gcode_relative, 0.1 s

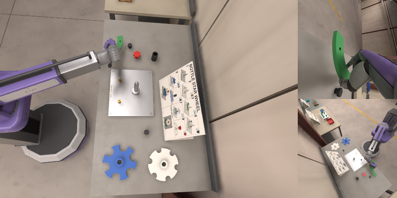R 647 381 93, 40 43 -81, -74 68 0, 16, tips 16 19 122, 16 67 123, 7 32 71, -8 28 65, -17 31 57. Base. Camera 702 -308 1054, 14 31 -94, 99 -9 12

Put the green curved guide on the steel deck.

G91 G1 X-3.6 Y-7.6 Z1.6 A0.0 B0.0 C-4.1 S0.9
